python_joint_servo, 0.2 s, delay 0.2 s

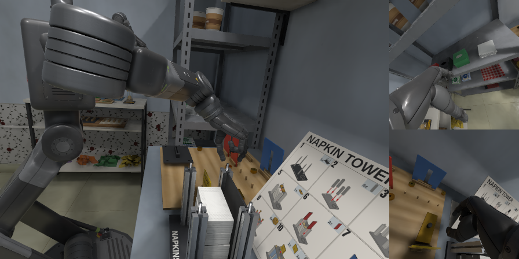R joints 106 87 -118 125 41 -69 82, 407 -432 154, 7 -4 -100, 85 -53 8, 19, tips 15 23 124, 15 71 125, 6 43 75, -10 40 66, -21 39 60. L joints -7 89 50 116 92 -95 25, 339 426 400, 0 0 -100, -100 0 0, 96, tips 15 12 123, 21 -106 124, 4 -106 125, -13 -107 122, -28 -104 102. Torso joints 336. Base. Camera 39 -859 399, 46 83 -30, 88 -46 9
right.servo_j([1.856, 1.515, -2.058, 2.173, 0.721, -1.197, 1.439])
right.gripper.move(0.019)
right.move_thumb(0.015, 0.023, 0.124)
right.move_index(0.015, 0.071, 0.125)
right.move_middle(0.006, 0.043, 0.075)
right.move_ring(-0.010, 0.040, 0.066)
right.move_little(-0.021, 0.039, 0.060)
left.servo_j([-0.118, 1.550, 0.874, 2.028, 1.597, -1.665, 0.442])
left.gripper.move(0.096)
left.move_thumb(0.015, 0.012, 0.123)
left.move_index(0.021, -0.106, 0.124)
left.move_middle(0.004, -0.106, 0.125)
left.move_ring(-0.013, -0.107, 0.122)
left.move_little(-0.028, -0.104, 0.102)
torso.move(0.336)
base.move(0.000, 0.000, 0.000)

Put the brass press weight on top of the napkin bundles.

right.servo_j([1.668, 1.296, -2.121, 2.012, 0.652, -1.112, 1.698])
